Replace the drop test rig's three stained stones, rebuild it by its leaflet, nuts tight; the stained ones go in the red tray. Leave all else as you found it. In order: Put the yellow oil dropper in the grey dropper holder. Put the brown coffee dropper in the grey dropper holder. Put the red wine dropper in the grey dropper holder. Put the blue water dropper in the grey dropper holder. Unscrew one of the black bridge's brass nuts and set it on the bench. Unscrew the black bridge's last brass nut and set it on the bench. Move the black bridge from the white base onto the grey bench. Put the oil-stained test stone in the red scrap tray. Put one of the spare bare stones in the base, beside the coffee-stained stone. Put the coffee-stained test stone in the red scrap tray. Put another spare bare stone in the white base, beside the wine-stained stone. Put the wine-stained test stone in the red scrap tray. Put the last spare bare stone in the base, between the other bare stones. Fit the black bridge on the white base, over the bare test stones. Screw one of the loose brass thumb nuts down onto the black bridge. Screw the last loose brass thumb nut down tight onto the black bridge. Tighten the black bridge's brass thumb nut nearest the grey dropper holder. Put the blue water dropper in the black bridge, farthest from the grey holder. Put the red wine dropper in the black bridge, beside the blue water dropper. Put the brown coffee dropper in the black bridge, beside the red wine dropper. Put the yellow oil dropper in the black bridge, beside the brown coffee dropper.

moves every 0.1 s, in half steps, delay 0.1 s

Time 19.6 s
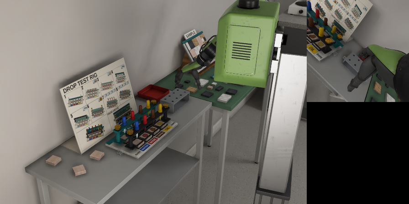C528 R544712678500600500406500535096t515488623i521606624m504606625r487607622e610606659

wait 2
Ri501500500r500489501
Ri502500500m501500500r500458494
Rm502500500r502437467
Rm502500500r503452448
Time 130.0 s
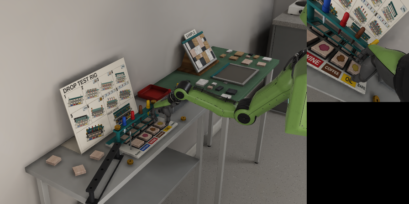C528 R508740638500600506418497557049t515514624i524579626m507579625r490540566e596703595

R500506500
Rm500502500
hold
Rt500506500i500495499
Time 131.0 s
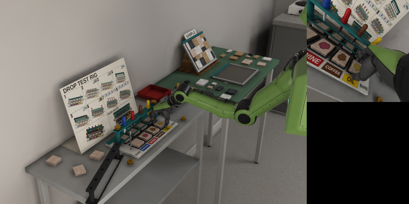C528 R508742638500600506418496557043t515520625i524577625m506578625r490540566e596703595

Rt501507499r500500497
Rt500508499i500495500m500495500r500500497
Rt501509499i500494499m500495499
Rt501510498m500494498r500501498
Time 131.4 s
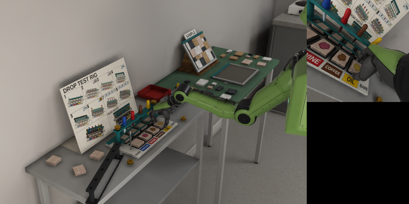C528 R508742639500600507418496557041t515521624i524576626m506578625r490540562e596703595

R500500500
R502482498t501512498i499493499m500493499r500501498
R502458498500502498500t501514497i499491499m500493499r500501497
R506428494500502500500
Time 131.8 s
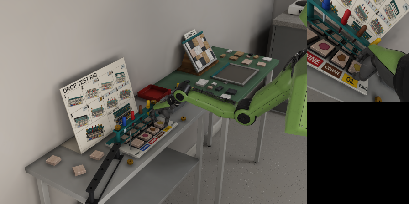C528 R508740638500600506418497557040t515522624i524576625m506576625r490541560e596703595

R510406495500504500500t501517496i499490498m500492498r500501498
R514392501500508500500
R517396515500512500500r500501498
R534426540498524502500
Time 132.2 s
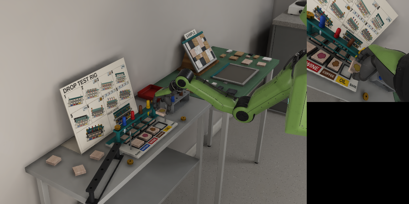C528 R510721638500600506421496561039t515521624i524575625m506576625r490543557e595701597

R553462561498534502500
R566488572498538502500
R566498574498540502500
R566504572498540500500
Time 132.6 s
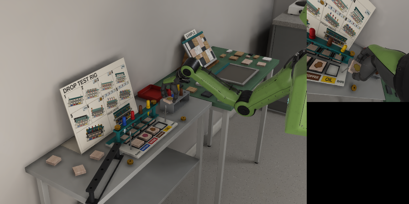C528 R521714650500600505437496577039t515521624i524575625m506576625r490543556e598698605

R562504570498540500500
R562502570498540500500
R562502570498540502500
R562502568500540502500
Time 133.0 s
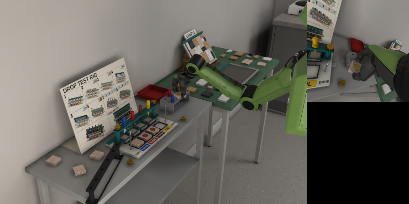C528 R533715664500600503461498592039t515521624i524575625m506576625r490543556e606696613

R562502566498540500500
R560502566498540500500
R560502568498540500500
R562504568500538500500
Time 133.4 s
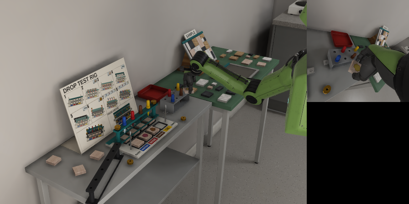C528 R545715678500600501489499599039t515521624i524575625m506576625r490543556e611692620

R562502566500538500500
R559500561498534500500
R549500553498530500500
R530500532500518500500
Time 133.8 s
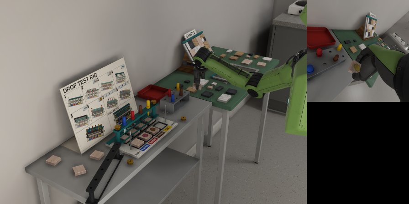C528 R557716691500600500514500599039t515521624i524575625m506576625r490543556e614687626

hold
hold
hold
hold
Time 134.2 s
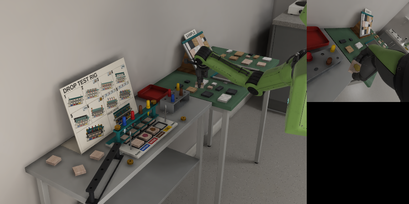C528 R560716694500600500520500598039t515521624i524575625m506576625r490543556e614685627

hold
B503500500
B512500500
B524500500
Rt503517497m499492498 B537500501
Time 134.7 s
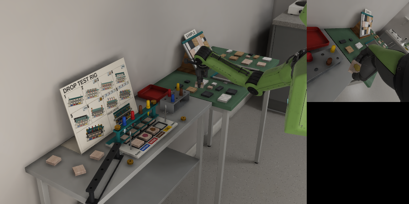C528 R559716694500600500520500598039t515521624i524575625m506576625r490543556e613685628

B549500501
B558500501
B564500501
Rt501518496m500493498 B567500502
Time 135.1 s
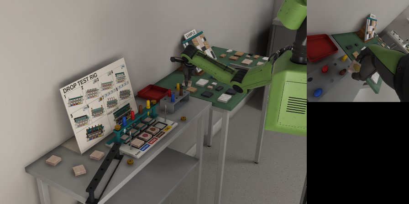C528 R541716700500600500520500598039t516521625i524575625m506575625r490543556e596685634

B568500501
B566500501
B560500501
B552500501
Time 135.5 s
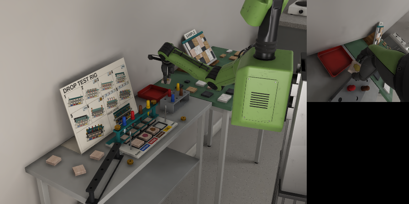C528 R514716709500600500519500598039t516521625i524575625m506575625r490543556e569685642

B542500500
B530500500
B517500500
Rt500518496i500491499 B506500502
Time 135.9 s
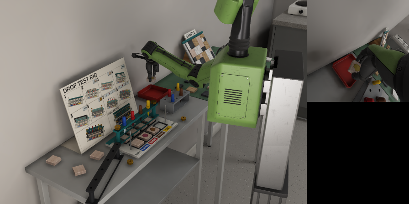C528 R496716715500600500519500598039t516521625i524575625m506575625r490543556e552685648

B500500505
B499500507
hold
hold
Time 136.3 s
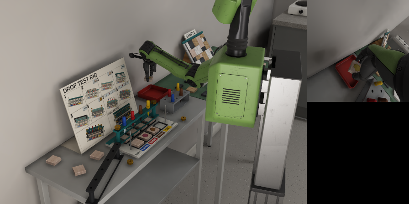C528 R494716714500600500518500598039t515521624i524575626m506575625r490543556e549685648

hold
hold
hold
hold
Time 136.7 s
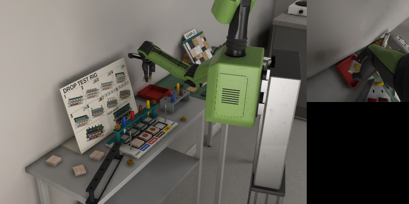C528 R493716714500600500518500598039t515521624i524575626m506575625r490543556e549685648

hold
R514520503502502498500
R530542504502502496500
R542560504502502494500
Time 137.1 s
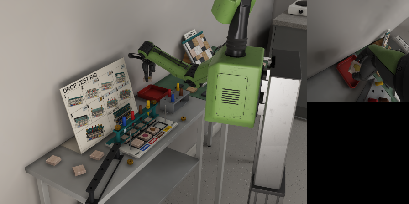C528 R494717714500600500518500598039t515521624i524575626m506575625r490543556e550686648

R542564506504502494500
R538558504504500494500
R530546504
R518526501
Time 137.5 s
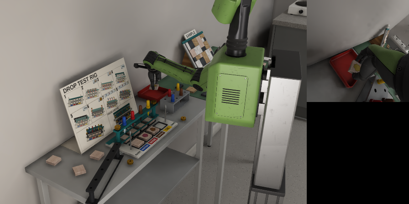C528 R502730715504600503519496598039t515521624i524575626m506575625r490543556e557690647

hold
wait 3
R500498500
R500500500
R498514500500496500500
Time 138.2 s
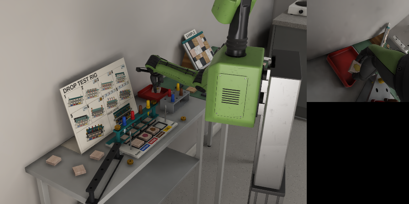C528 R504733716505600504519496598039t515521624i524575626m506575625r490543556e559691647

R496528500500492500500
R498534498500492500500
R500528496500494500500
R502526496500494500500
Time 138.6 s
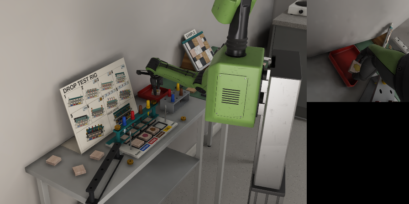C528 R504738716505600504515496599039t515521624i524575626m506575625r490543556e559692646

R500522498500494500500
R500518498500494500500t502517496i499491498
R498514500
hold
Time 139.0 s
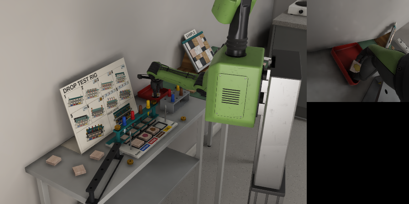C528 R504742715505600504511496599039t515521624i524575625m506575625r490543556e560693644

hold
R500498498
hold
hold
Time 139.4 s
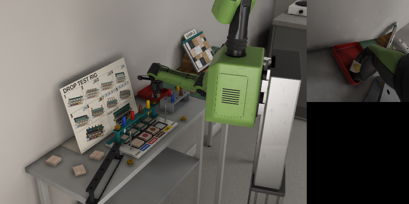C528 R504744715505600504510496599039t515521624i524575625m506575625r490543556e560694644

Rt502513497i499493499m500494498
Rt501504500i500498500m500498500
Rt500499500i500501500m500501500
Rt499498500i500502500m500502500
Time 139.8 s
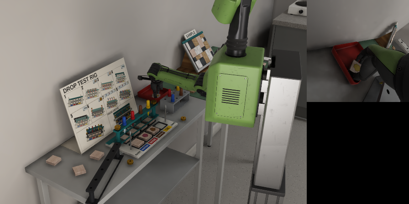C528 R504744715505600504510496599040t516520625i524575625m506575625r490543556e560694644

Ri500502500m500503500
hold
Rm500499500
Ri500499500
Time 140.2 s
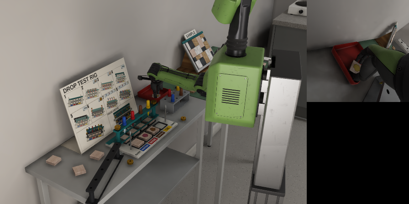C528 R504744715505600504510496599044t515518625i524577625m506578625r490543556e560694644

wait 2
R500468500500508500500t500493500i500505500m500505500r500499503
R498432498500516500500r500499505
R496404494502518500500r500499505
R493404482500514500500r500499505
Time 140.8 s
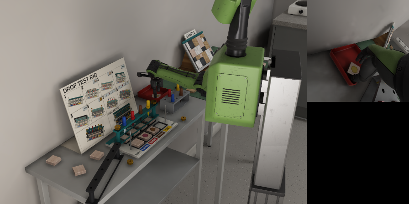C528 R504737715505600504515496599052t515513625i524581625m506581625r490542559e559692646

R481424453500502500500r500499505
R468450424498488500500r500499504
R459472404498476500500
R456478399496470500500
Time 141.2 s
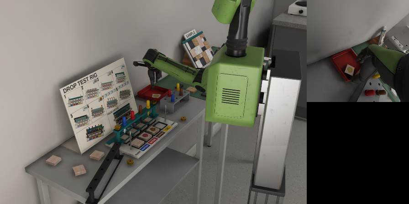C528 R500722706505600504518495598055t515511625i524582625m506582625r490541565e559691646

R456482401496466500500
R457484403496464500500
R459484408496462500500
R461484412496462500500
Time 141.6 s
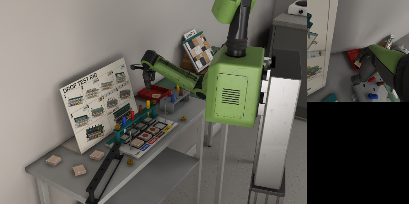C528 R492717687503600503495497600055t515511625i524582625m506582625r490541566e558697641

R459484415496462502500
R461486416496462502500
R463486418498462500500
R465486420498462500500
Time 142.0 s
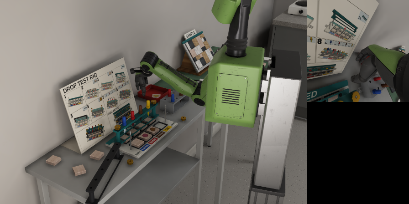C528 R484714669502600502468499595055t515511625i524582625m506582625r490541566e555702634

R465484420498462502500
R463484420498462502500
R465484420498462500500
R465486420498462500500
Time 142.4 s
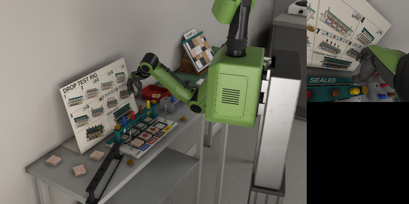C528 R478711653501600501444499583055t515511625i524582625m506582625r490541566e550707625

R465486420498462502500
R464486422498464502500
R470486430498468502500
R475488440498472500500
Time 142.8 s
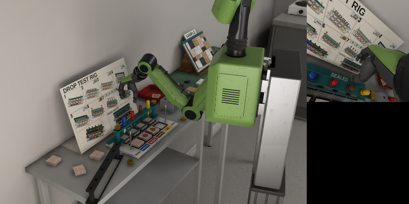C528 R471708638500600501424500565055t515511625i524582625m506582625r490541566e542709614

R484494463498482500500
hold
hold
hold
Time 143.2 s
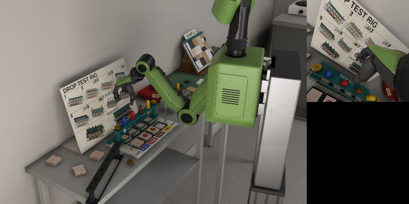C528 R467706629500600500416500554055t515511625i524582625m506582625r490541566e538710608

B500500503
B500500511
R500500500500500500500 B499500523
R498500500 B498500535
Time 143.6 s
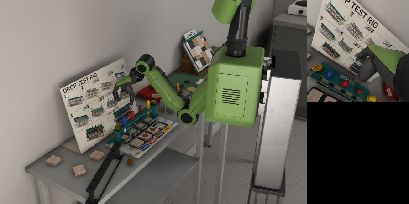C528 R466706628500600500415500553055t515511625i524582625m506582625r490541566e537710608

R498500498 B498500546
B498500556
B497500565
B496500573
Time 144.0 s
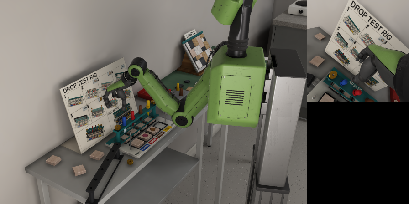C528 R456706614500600500410500543055t515511625i524582625m506582625r490541566e530710602

R500498498 B496500578
B497500582
B497500583
B496500583
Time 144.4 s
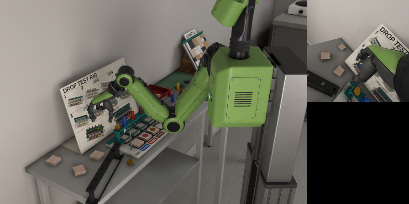C528 R444706586500600500402500522055t515511625i524582625m506582625r490541566e518710590

B496500581
B497500577
B497500572
B497500565
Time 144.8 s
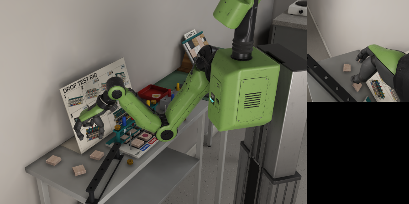C528 R438706554500600500400500499055t515511625i524582625m506582625r490541566e509710575

B497500556
B498500545
R502500502 B498500534
B499500522
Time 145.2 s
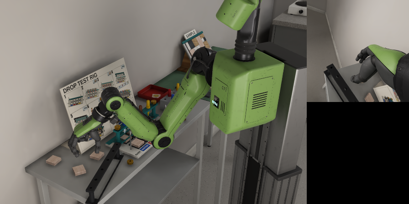C528 R438706530500600500402500483055t515511625i524582625m506582625r490541566e504710563

B500500510
R500500502
hold
R500500500
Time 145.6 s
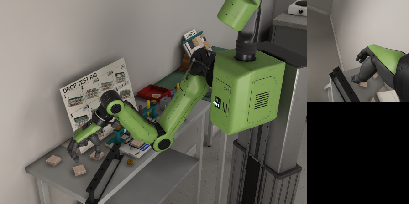C528 R439706525500600500402500479055t515511625i524582625m506582625r490541566e504710560

hold
hold
R481514521500512500500
R459528544500526500500
